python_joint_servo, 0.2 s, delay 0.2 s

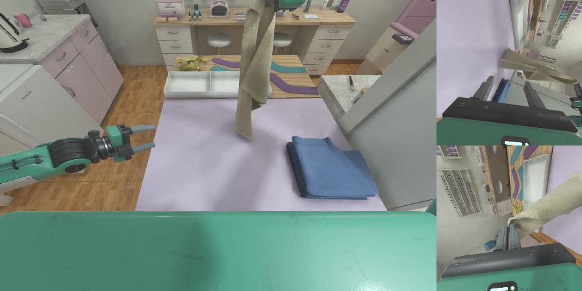R joints 118 41 -91 110 -116 71 -24, 666 -133 1372, 84 14 -53, -52 -9 -85, 5. L joints 51 89 -77 139 54 -7 -71, 448 232 1061, 58 -71 -39, 28 -27 92, 68. Torso joints 711. Base. Head 0 56. Camera 126 1 1489, 55 0 -83, 0 -100 0
right.servo_j([2.065, 0.723, -1.596, 1.917, -2.022, 1.234, -0.418])
right.gripper.move(0.005)
left.servo_j([0.890, 1.549, -1.352, 2.418, 0.934, -0.115, -1.246])
left.gripper.move(0.068)
torso.move(0.711)
base.move(0.000, 0.000, 0.000)
head.move(-0.001, 0.980)

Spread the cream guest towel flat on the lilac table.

right.servo_j([2.131, 0.689, -1.553, 1.931, -1.959, 1.287, -0.401])
right.gripper.move(0.007)
left.servo_j([0.800, 1.602, -1.267, 2.368, 2.616, -0.123, -2.989])
torso.move(0.705)
